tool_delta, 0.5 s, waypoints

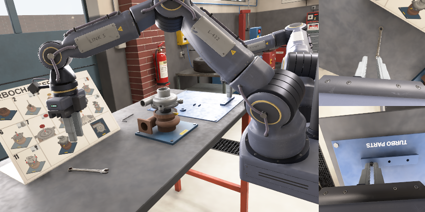R 346 367 1181, 0 100 0, -61 0 -79, 8. L -263 255 580, 0 100 0, 21 0 98, 22. Base. Camera 394, -3 32 95, 100 10 0

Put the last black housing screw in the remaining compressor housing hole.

R497539449500500516493 L500500500 B500500500
